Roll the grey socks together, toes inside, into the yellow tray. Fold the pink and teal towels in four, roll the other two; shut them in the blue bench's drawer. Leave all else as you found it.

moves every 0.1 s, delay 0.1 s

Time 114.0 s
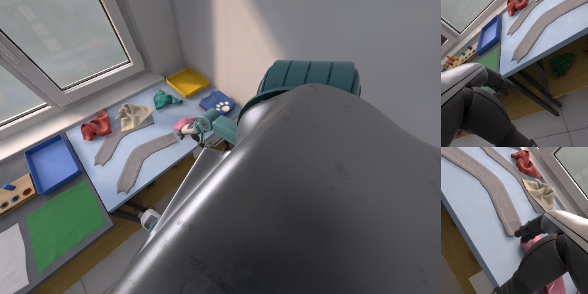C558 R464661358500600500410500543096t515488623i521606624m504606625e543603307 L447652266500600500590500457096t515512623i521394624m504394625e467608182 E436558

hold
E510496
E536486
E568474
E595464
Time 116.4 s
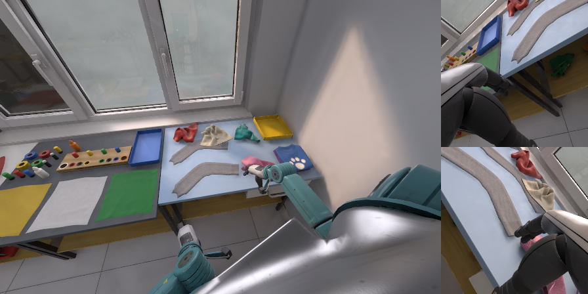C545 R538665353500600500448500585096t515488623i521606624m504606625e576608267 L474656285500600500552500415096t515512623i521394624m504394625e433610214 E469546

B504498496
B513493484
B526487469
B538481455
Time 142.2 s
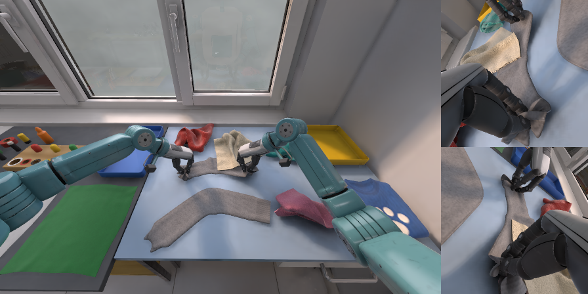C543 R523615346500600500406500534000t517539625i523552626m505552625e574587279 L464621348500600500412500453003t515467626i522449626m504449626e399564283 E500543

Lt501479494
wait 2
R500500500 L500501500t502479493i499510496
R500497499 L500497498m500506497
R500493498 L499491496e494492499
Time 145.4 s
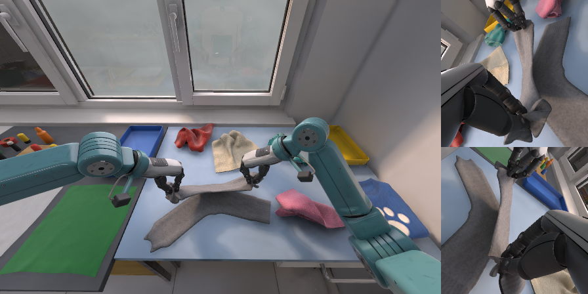C543 R523603323500600500405500530000t517539625i523552626m505552625e582592271 L464602315500600500419500441001t514466626i520450625m504450626e380554268 E500543

R500508485 L500508483500499500500
R500509486500499500500 L500509484500499500500
R500511487 L500511485500499500500
R500512489 L500512487500499500500
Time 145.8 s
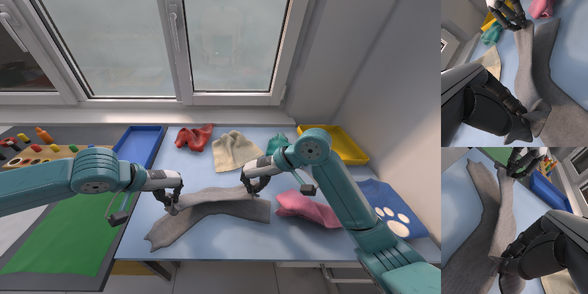C543 R523606317500600500404500529000t517539625i523552626m505552625e584595266 L464606308500600500420500440001t514466626i520450625m504450626e378556265 E500543

R500513489499499500500 L500513487500499500500
R500512490 L500512487
R501510492 L500510489
R501507494 L500507493500499500500
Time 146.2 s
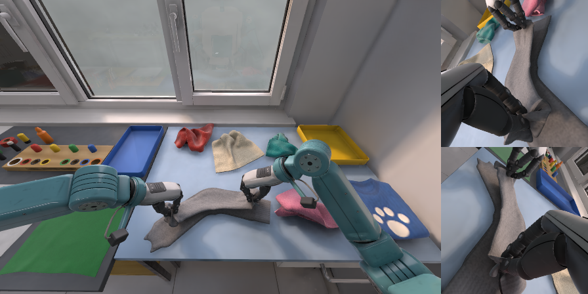C543 R523611312500600499404500528000t517539625i523552626m505552625e585598261 L464611302500600500421500439001t514466626i520450625m504450626e377558262 E500543

R500504497 L500504496
hold
hold
hold
R500502499501499500500 L500502500
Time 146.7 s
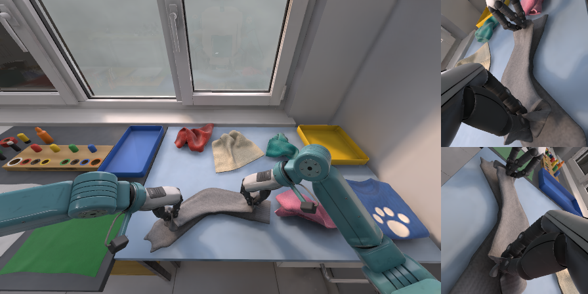C543 R523613311500600499404500528000t517539625i523552626m505552625e586599259 L464613300500600500421500438001t514466626i520450625m504450626e376559261 E500543

R500504497 L500505499
R499507496 L501507497
R499509495 L501508496500499500500
R499510494499499500500 L502509496
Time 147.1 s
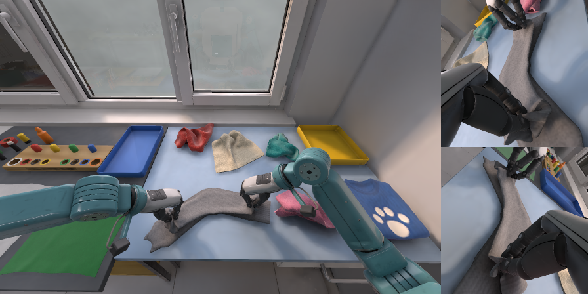C543 R523614310500600500404500527000t517539625i523552626m505552625e586599258 L464614300500600500421500438001t514466626i520450625m504450626e376560261 E500543

R500509494 L502510496
R500508496 L501508497
R500506497 L500506498500499500500
hold
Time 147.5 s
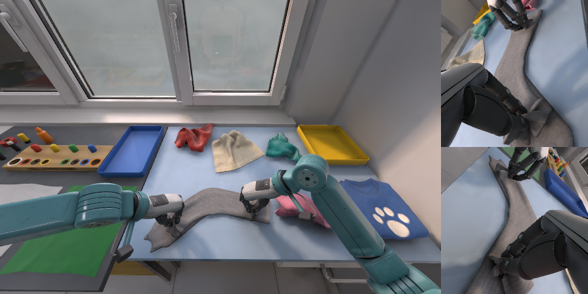C543 R523618308500600499403500526000t517539625i523552626m505551625e587601255 L465618298500600500422500437001t514466626i520450625m504450626e377562260 E500543

hold
hold
R501500500t502528487i497481492m499494496 L499500499t502483495i500506498m501502499
R502500499t500507496i498500499m499508500 L498500498t501501499i501488502m500487501
R502500499t499480500i500522500m499522501 L498500498t501521499i501473502m500469501
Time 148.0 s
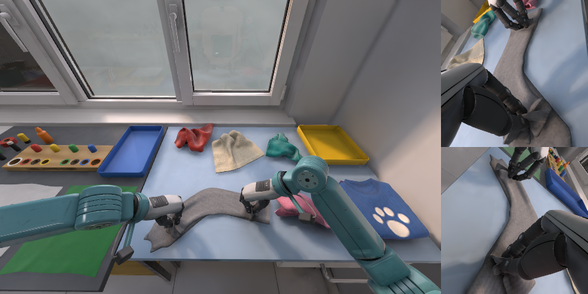C543 R523619308500600499403500526000t516539625i522553626m505551625e587601255 L464619298500600500422500437001t514466626i520450625m504450626e377563260 E500543

R503500499t500473500i501527500m500525501 L497500498t501527499i500465501m500467500
R503500499t500471500i500524499 L497500498t500525499i500475498m500477499
R503500499t500485499i500514498m500513499 L497499498t500513499i500485497m500489498
R502500500i500505499m500507500 L498499498
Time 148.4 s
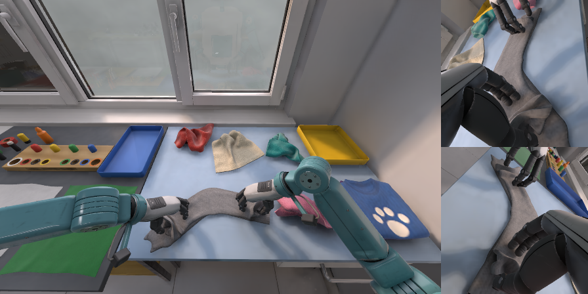C543 R524619307500600499403500526049t516513625i521579626m504577626e588601254 L463619297500600500422500437060t515491625i521417627m504415626e376562258 E500543

R503500500t500499500 L498500498i500497499
R503500499 L498500498
R503499499 L497500498
R503499499 L497500498
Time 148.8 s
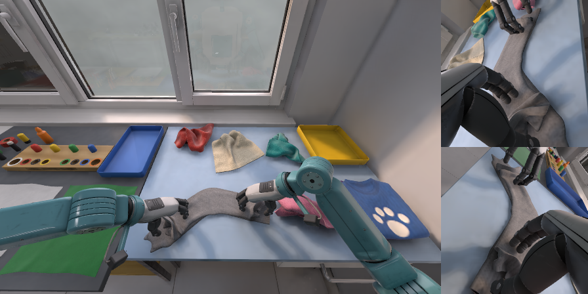C543 R525619307500600499403500526056t515511624i521582625m504582626e589601253 L462619296500600500422500437067t515494624i521413625m504412625e375562257 E500543

R503500499 L497500498
R503500499 L498500497
R502500500 L498500497
R502500500 L497500498
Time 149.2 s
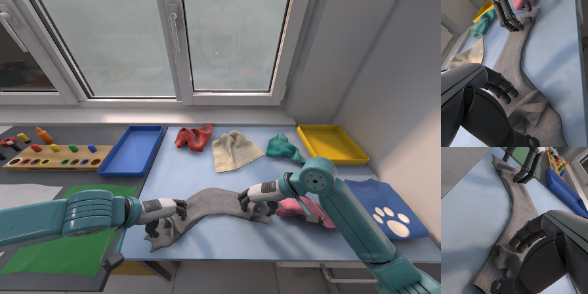C543 R527618307500600499403500526056t515511625i521582625m504582626e590600253 L461619295500600500422500437067t515494624i521413625m504412625e374561256 E500543

R503500499 L497500498
R503500499 L497500498
R503500499 L497499498
R503499500e499501498 L497499498
